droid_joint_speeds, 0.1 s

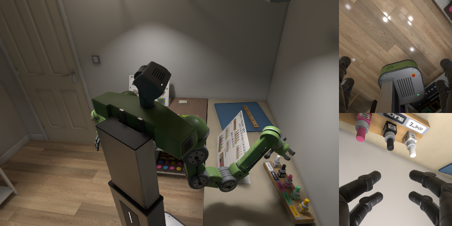R joints 38 7 44 96 144 134 32, 532 -481 248, 63 -21 -75, 35 94 4, 41, tips 18 -29 147, 18 28 147, -18 28 146, -18 -28 146. L joints 91 -36 89 64 70 -159 142, 77 544 95, 0 0 -100, 96 -30 0, 126, tips 18 74 147, 18 -74 147, -18 -74 147, -18 74 147. Torso joints 643. Base. Camera -474 -579 1061, 63 57 -54, 64 -76 -5

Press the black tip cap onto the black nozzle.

[-0.01, -0.11, 0.14, 0.06, -0.13, 0.18, -0.10, 0.57, 0.000, -0.058, 0.000, 0.000, 0.051, 0.000, 0.000, 0.052, 0.000, 0.000, -0.053, 0.000, 0.00, 0.00, 0.00, 0.00, 0.00, 0.00, 0.00, 0.00, 0.000, 0.000, 0.000, 0.000, 0.000, 0.000, 0.000, 0.000, 0.000, 0.000, 0.000, 0.000, 0.000, 0.000, 0.000, 0.00]
